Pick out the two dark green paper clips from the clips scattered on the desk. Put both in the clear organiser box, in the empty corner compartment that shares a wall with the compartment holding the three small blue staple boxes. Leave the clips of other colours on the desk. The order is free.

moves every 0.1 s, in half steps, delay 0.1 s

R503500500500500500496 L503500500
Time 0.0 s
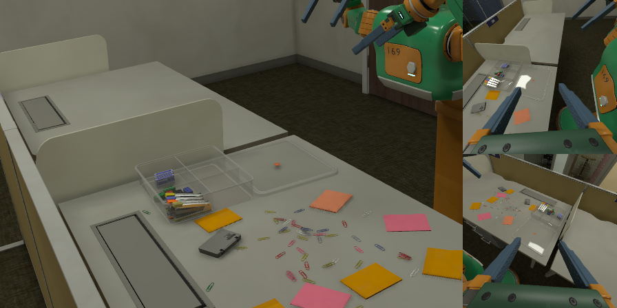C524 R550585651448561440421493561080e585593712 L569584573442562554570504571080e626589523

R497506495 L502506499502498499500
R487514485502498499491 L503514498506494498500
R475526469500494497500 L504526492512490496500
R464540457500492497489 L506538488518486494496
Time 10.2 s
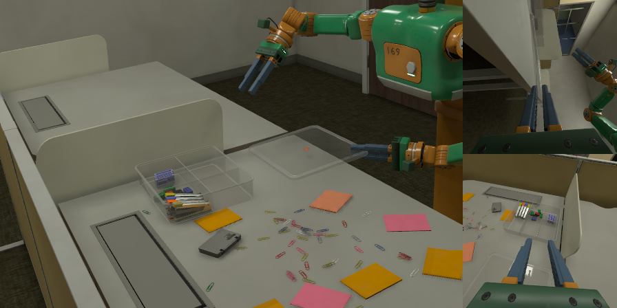C524 R498619616440564453438500579036e547593691 L563660603409501541499400500009e633631540

hold
hold
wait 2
L502488496502500503500
L501472492
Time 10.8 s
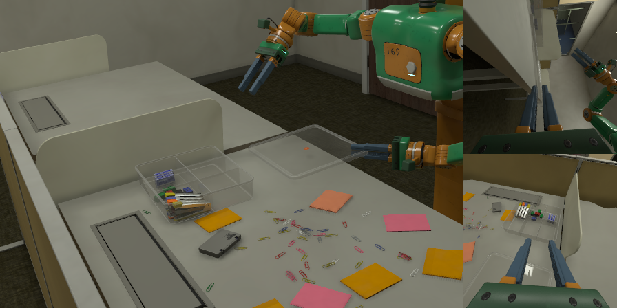C524 R498619616440565453438500579036e547593691 L563660603409500541500400500009e634630539

L501458487502500506500
L500444480503500508500e507472475
L500432468503498508500e511462470
L496426456503492508500e520458469
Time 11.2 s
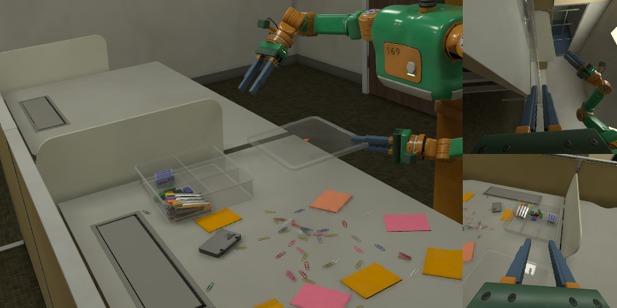C524 R498619616440565453438500579036e547593691 L563651600409497541503400499009e635626535

L490432441502488506500
L485444427501484504500
L481458415501478502500
L478474410502474499500
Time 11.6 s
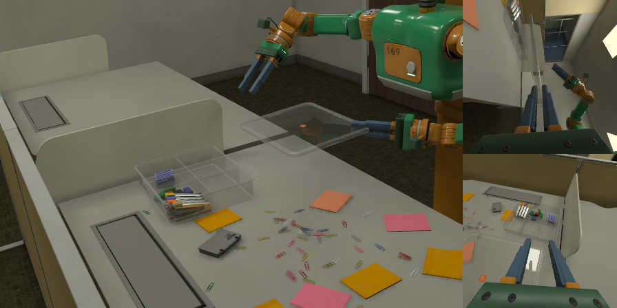C524 R498619616440565453438500579036e547593691 L561637587406495534505400499009e641615529

L475484410500474497500
L475488410498474497500
L475490410499472496500
L476492411499472496500
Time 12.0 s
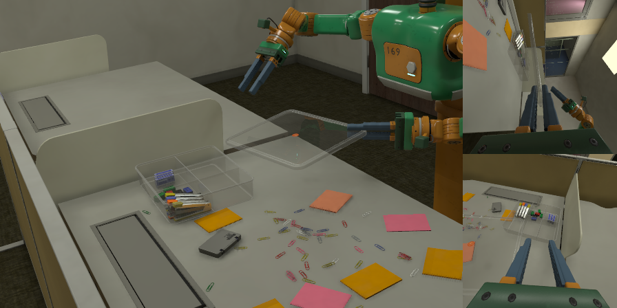C524 R498619616440565453438500579036e547593691 L555632565401498513502400500009e646606526

L475492417499474496500
R502500499 L472492419500474493500
R493510493500502500500 L472494422501474492500
R482522486500504500500 L471494425501474492500
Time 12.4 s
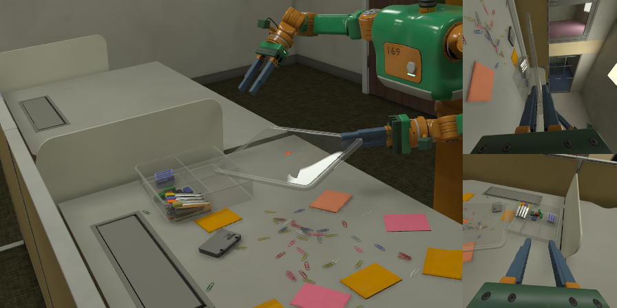C524 R498619615440565453438500579036e547593691 L549630549400502497498400500009e646604525

R473536475500508500500 L469494426500476490500
R462546468500510500497 L469494429500476490500
R456552463500510500500 L467492433501476492500
R455554461498512501500 L466492436501476492500
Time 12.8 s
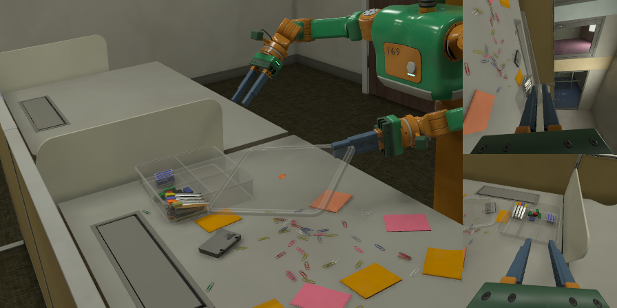C524 R490628609438565457443500582033e542598681 L542628531403511476489401497009e641602524

R456556463498512501500 L467494440503476490500e458490493
R458552466498510501500 L470496450503480490500e451480493
R469540473498508501500 L474500474505486494500e445458492
R480526482498506501500 L485500479504490495500e445436495
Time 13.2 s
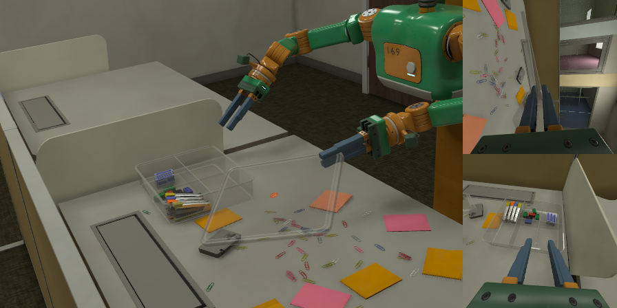C524 R481639602435565462449500586033e539603672 L535627519409519463483402493008e634600523

R485520486500504500500e500506483 L495498479499492496500e450426502
R485520486500504500500 L503496483499494498500e453434509
R489514491 L505494487497496500500e470452509
R498506497 L504496492e486480505
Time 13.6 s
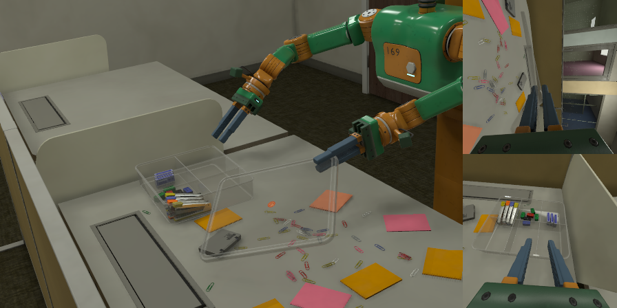C524 R477645598433565464452500588033e538605666 L532627516411521459481402490008e624586523

R501500502
hold
hold
hold
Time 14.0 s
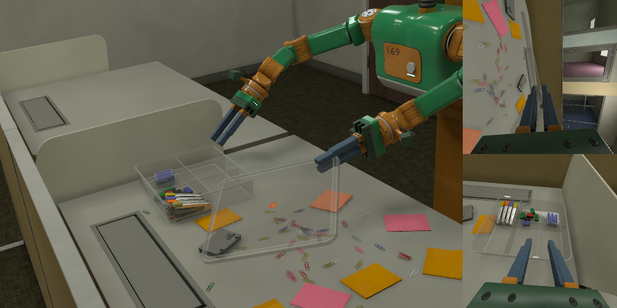C524 R476645597433565464453500588033e538605665 L533627515412521458481402491008e623583524

hold
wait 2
R493506497500502503497
R483514490500504503496
R478526483498506501500
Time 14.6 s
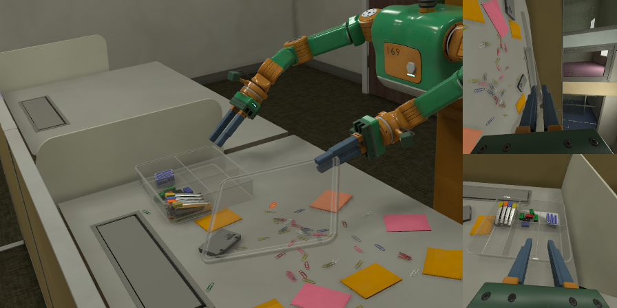C524 R474646597432564465454499589030e538605664 L533627515412521458481402491008e623583524

R476532483
R481536487500504500500
R487536492500504500496
R493532497
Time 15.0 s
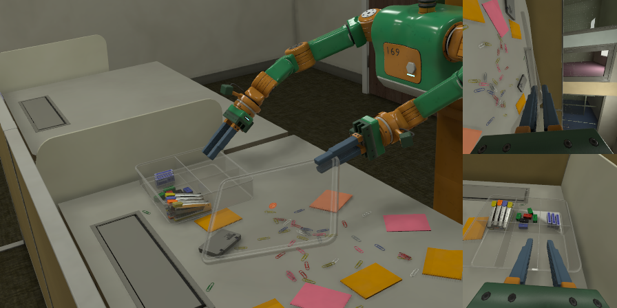C524 R469654593431564467457499590026e539608656 L532627515412521458481402491008e623583524

R497528500498500501500
R497522500
R498516501
R503508500
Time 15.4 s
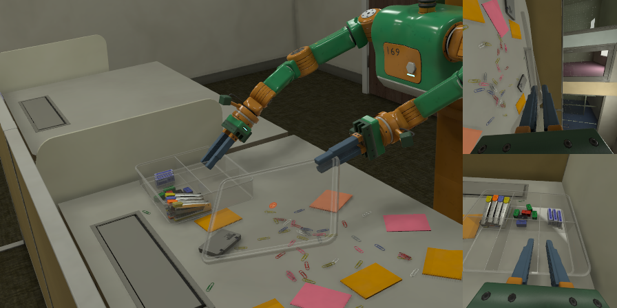C524 R468660592431564467457500590025e540611652 L533627515412521458481402491008e623583524

hold
hold
R502498503500500500496
hold
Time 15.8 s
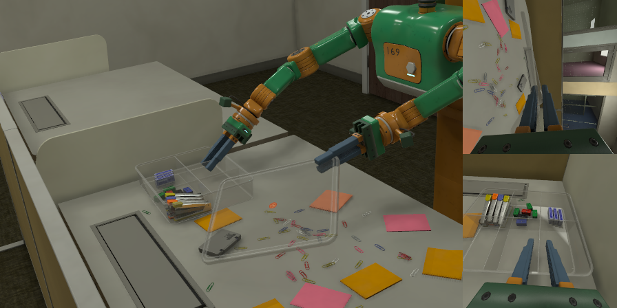C524 R468661592431564467457500590025e540611652 L533627515412521458481402491008e623583524

R501500502500500500496
hold
R504498502500500500496
hold
